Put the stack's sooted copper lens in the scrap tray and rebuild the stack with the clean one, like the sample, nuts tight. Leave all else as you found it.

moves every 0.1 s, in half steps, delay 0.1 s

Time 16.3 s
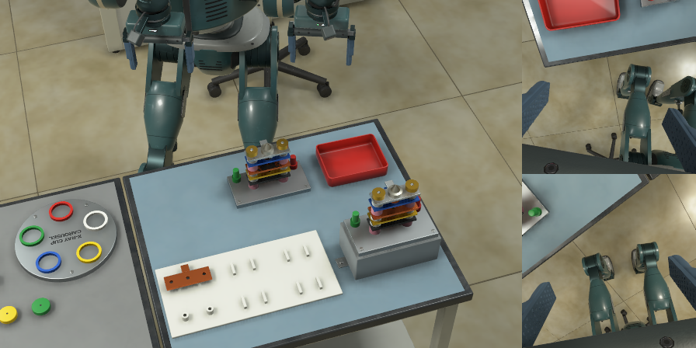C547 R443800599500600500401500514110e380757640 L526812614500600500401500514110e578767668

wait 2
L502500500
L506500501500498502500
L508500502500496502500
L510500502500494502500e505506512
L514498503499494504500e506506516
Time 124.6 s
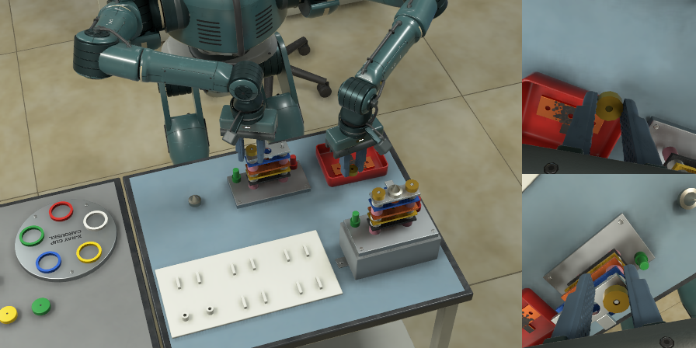C547 R488837567501600500402501518030e413775583 L541847566499600500409499458024e581782628

R509500564 L519464523502464500500
R503500552e494484507 L521464524502464500500e510476525
R490500516 L521464524500464500500
R479500478 L519462523500464498500
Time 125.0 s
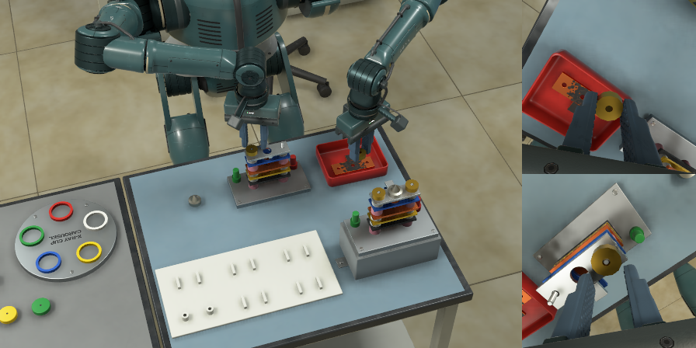C547 R489837577501600499402501518030e414773584 L545840571499600500424499435024e584777634

R480500448 L519462521500464498500
R487502437 L519464521500464500500
R498502452 L517466521500468500500
R515500483 L514470518502472500500
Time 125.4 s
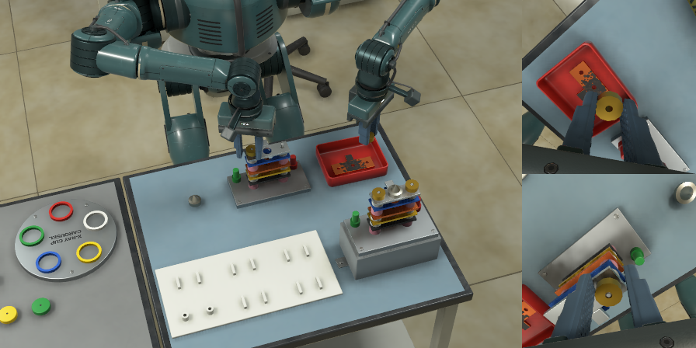C547 R486837567501600500402501518030e412775583 L549832575499600500443499418024e587773640

R525500525 L512482511502482500500
R518500552
R509500562
R504500550
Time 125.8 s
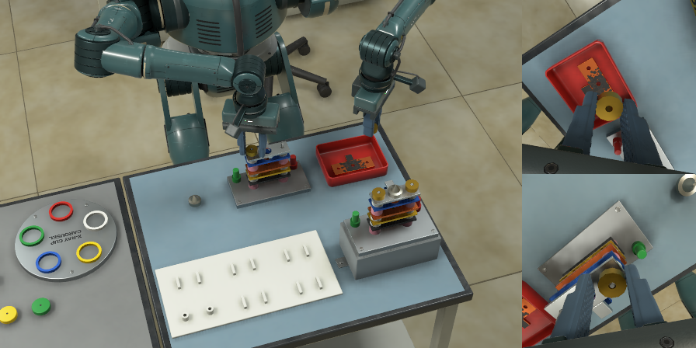C547 R489837573500600500402501518030e414774583 L551829577499600501452500412024e588772642

R490500516e486492505
R479500476
R480500448
R487500439
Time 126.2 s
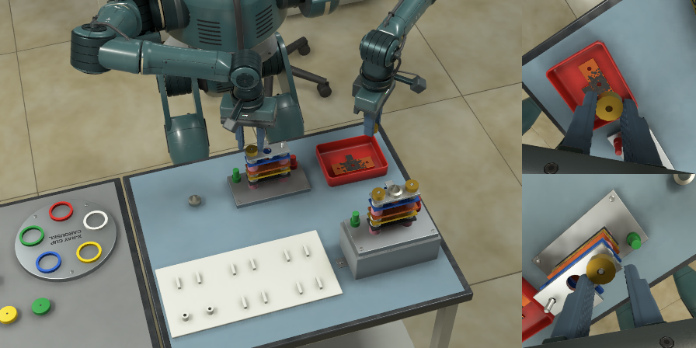C547 R487837574502600500402502517031e412773584 L551829577499600501452500412024e588772642

R497500454
R515500481
R523500522
R518500552
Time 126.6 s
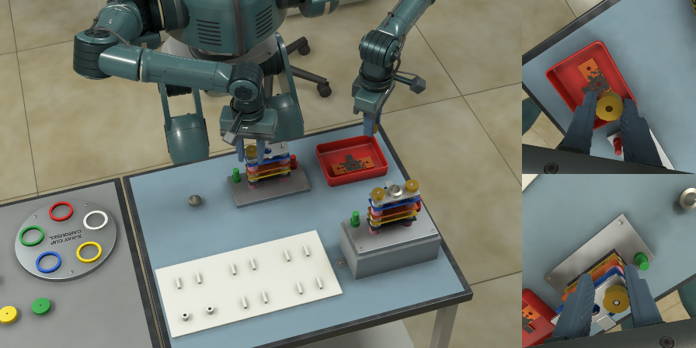C547 R488837567501600500402501518030e413775583 L551829577499600501452500412024e588772642

R509500564
R503500552e494484507
R490500516
R479500478
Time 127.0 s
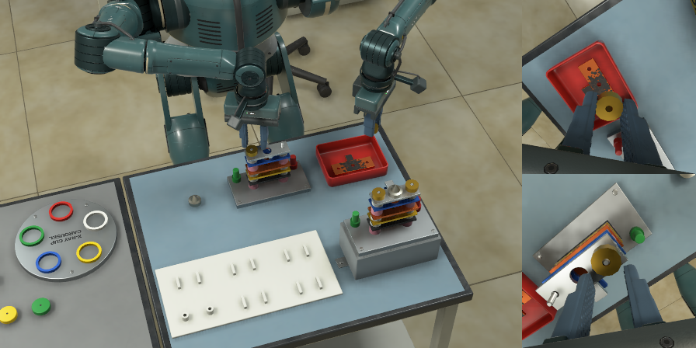C547 R489837577501600499402501518030e414773584 L551829577499600501452500412024e588772642

R480500450 L498500500
R487500437
R498500450
R515500481
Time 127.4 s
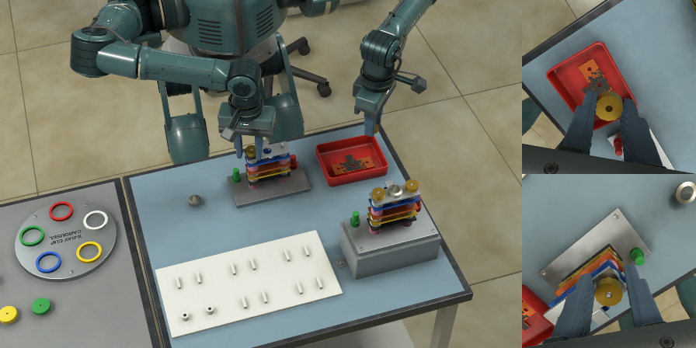C547 R486837567501600500402501518030e412775583 L551829577499600501452500412024e588772642

R523500524
R517500554
R509500564
R503500552
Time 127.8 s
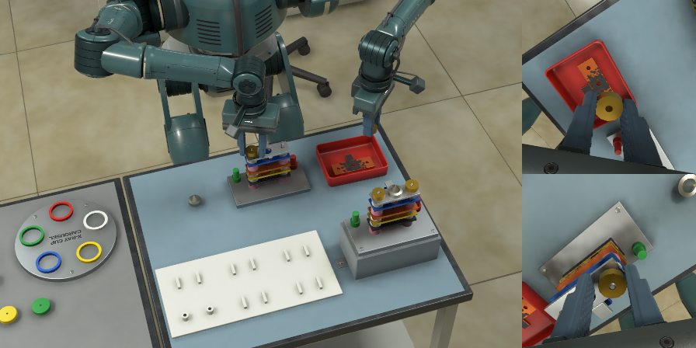C547 R489838573500600500402500518030e414774583 L551829577499600501452500412024e588772642

R490500514e486492505
R479500476
R480500450
R487500439
